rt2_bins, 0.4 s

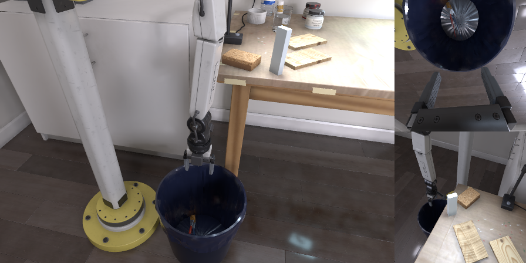R 393 40 505, 0 0 -100, 96 29 0, 68. Camera 658 -453 1109, -38 68 -63, 87 48 0

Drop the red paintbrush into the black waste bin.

0 129 124 137 128 128 128 1
